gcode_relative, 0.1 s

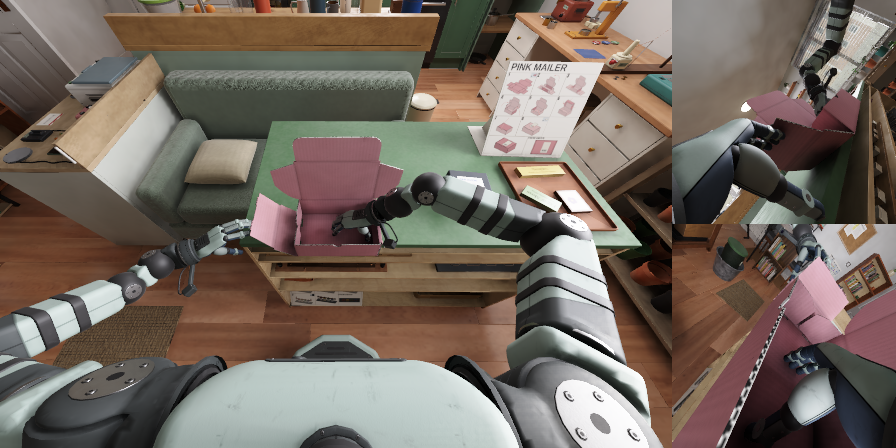R 451 -45 863, 2 3 -100, 22 98 3, 81, tips 13 -9 102, 18 89 104, 3 90 105, -11 90 102. L 407 242 909, 38 -67 -64, -29 57 -77, 81, tips 13 10 103, 18 -86 105, 4 -90 105, -10 -90 102. Base. Head 0 57. Camera 118 0 1442, 54 0 -84, 0 -100 0

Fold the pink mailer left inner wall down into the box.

T2 G91 G1 X4.8 Y-5.0 Z7.8 A1.9 B1.2 C-4.0 S80.6
